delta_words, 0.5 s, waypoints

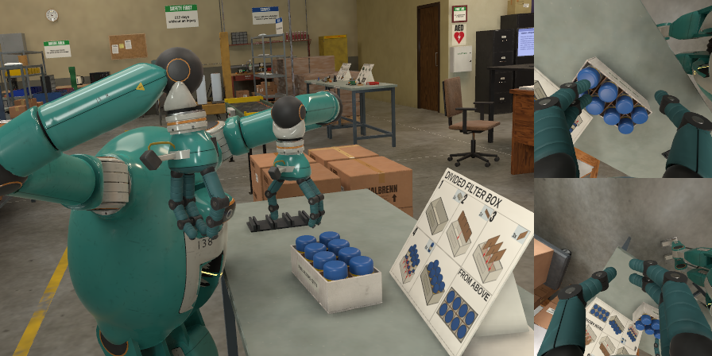R -113 256 794, 8 99 -10, -72 13 69, 17, tips 0 -18 145, 12 16 146, -12 16 146. L 36 369 1183, 0 100 0, -82 0 58, 89, tips 0 54 146, 12 -52 147, -12 -53 147. Base. Camera 576, -2 23 97, 100 7 0

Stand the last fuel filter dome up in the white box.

done
